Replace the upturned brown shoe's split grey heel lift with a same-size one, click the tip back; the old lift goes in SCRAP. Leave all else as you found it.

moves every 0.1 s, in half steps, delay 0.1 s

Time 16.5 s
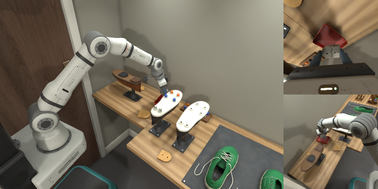C537 R536676482533594507480500598059e450574434

R500520500
hold
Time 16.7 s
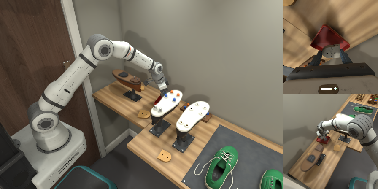C537 R537682483534594506480500598059e452576436

hold
hold
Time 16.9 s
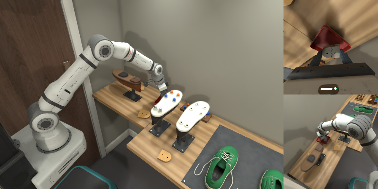C537 R537683483534594507480500598059e452577436

hold
R498510499
R500524500
